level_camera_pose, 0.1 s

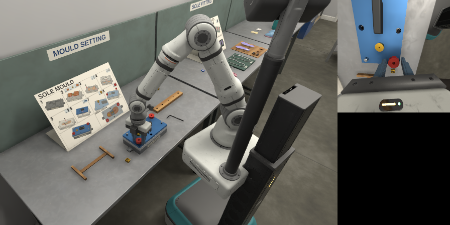R -91 807 749, 0 100 0, 87 -1 -48, 40. Base. Camera 885, 4 64 77, 100 -6 0
R477702437500600500587499452040 B500500500

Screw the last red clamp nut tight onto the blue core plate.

R477702437500600499600500501040
